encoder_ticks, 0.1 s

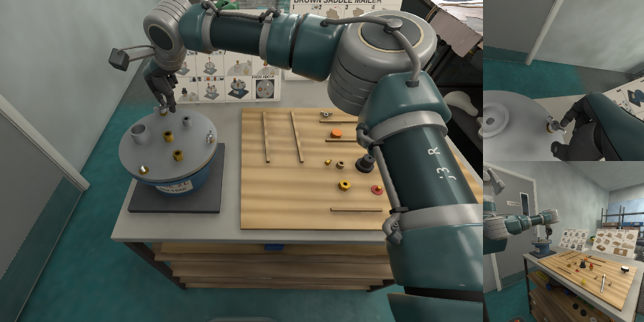R joints 102 4 -97 71 91 -58 23, 596 189 180, -6 -7 -100, 69 72 -9, 13, tips 15 28 124, 15 69 125, 7 43 68, -10 42 59, -21 39 53. Torso joints 655. Base. Head 0 52. Camera 130 -1 540, 62 0 -79, 0 -100 0
3206,2089,942,2851,3078,1383,2315,13,15,28,124,15,69,125,7,43,68,-10,42,59,-21,39,53,655,0,0,2048,2048,2636

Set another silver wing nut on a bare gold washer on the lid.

3207,2084,946,2840,3091,1364,2304,38,15,10,124,15,88,124,7,43,72,-10,41,63,-22,39,57,655,0,0,2048,2048,2636
